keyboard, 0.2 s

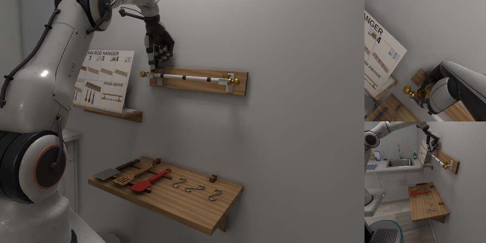R -126 -15 1086, 0 100 0, 34 0 94, 12, tips 15 43 177, 30 90 178, 9 63 98, -14 59 88, -30 58 79. Base. Camera 448, 1 20 98, 100 -7 0

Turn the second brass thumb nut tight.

> x12 thumb -5 6 0 index 4 -6 0
